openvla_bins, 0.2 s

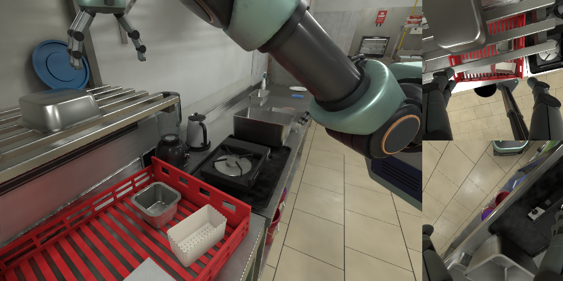R 551 -93 1099, 0 88 47, -96 14 -24, 126, tips 0 -102 126, 12 102 129, -12 102 129. L -221 -185 474, -7 84 54, 72 -34 61, 126, tips 0 71 145, 12 -73 145, -12 -73 145. Camera 1628, 0 -88 -47

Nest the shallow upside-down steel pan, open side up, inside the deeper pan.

128 128 128 128 128 128 255 128 128 128 128 128 128 128 128 128 88 138 136 137 104 125 255 128 135 126 128 123 126 128 123 126
